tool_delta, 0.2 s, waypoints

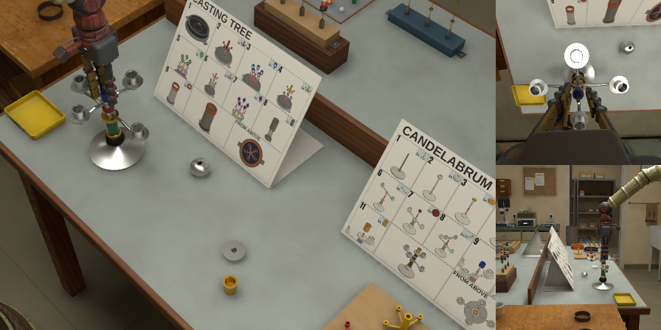R -305 1182 1138, 0 100 0, 71 0 -71, 32. Camera 1382, 1 78 62, 100 -1 0

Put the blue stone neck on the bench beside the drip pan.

R500500500500500500480
